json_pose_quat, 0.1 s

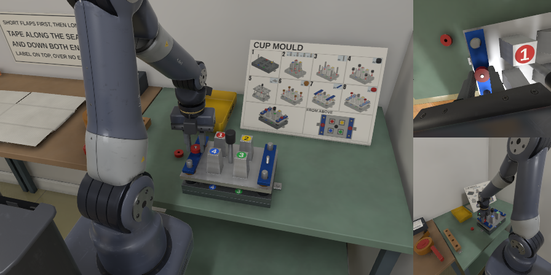R 374 -48 106, 1 0 -100, 11 -99 0, 28. Base. Camera -297 -297 681, 76 24 -61, 27 -96 -5
{"arm": {"position": [0.374, -0.048, 0.106], "rotation": [0.002, -0.999, -0.054, -0.003], "gripper": 0.028}, "base": [0.000, 0.000, 0.000]}

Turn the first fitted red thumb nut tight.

{"arm": {"position": [0.374, -0.048, 0.107], "gripper": 0.038}}
